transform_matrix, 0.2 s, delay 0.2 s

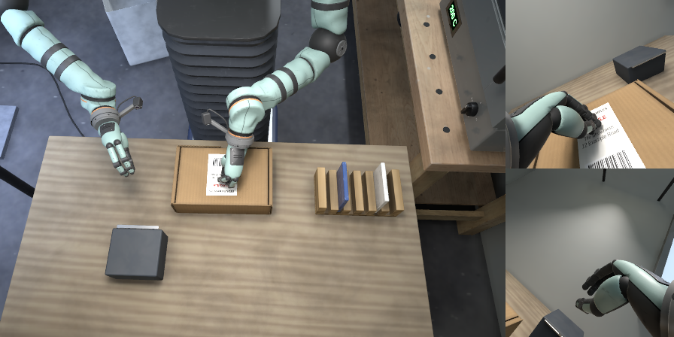R 499 -173 181, 70 41 -58, 59 13 80, 16, tips 13 25 105, 18 53 105, 3 53 105. L 479 28 86, 7 -34 -94, -98 -19 0, 0, tips 12 -42 102, 19 -39 104, 4 -38 102. Camera 822 108 977, -39 -1 -92, -4 100 1
right matrix: -0.401 0.587 0.703 0.499 0.904 0.129 0.408 -0.173 0.149 0.799 -0.582 0.181; gripper: 0.016; thumb: 0.013 0.025 0.105; index: 0.018 0.053 0.105; middle: 0.003 0.053 0.105
left matrix: 0.173 -0.983 0.066 0.479 -0.923 -0.185 -0.337 0.028 0.343 -0.002 -0.939 0.086; gripper: 0.000; thumb: 0.012 -0.042 0.102; index: 0.019 -0.039 0.104; middle: 0.004 -0.038 0.102

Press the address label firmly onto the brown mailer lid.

right matrix: -0.401 0.587 0.703 0.498 0.904 0.129 0.408 -0.173 0.148 0.799 -0.582 0.182; thumb: 0.013 0.024 0.105; index: 0.017 0.053 0.105
left matrix: 0.174 -0.983 0.064 0.430 -0.922 -0.185 -0.339 0.027 0.345 0.000 -0.939 0.083; thumb: 0.014 -0.052 0.098; index: 0.017 -0.033 0.102; middle: 0.004 -0.038 0.103
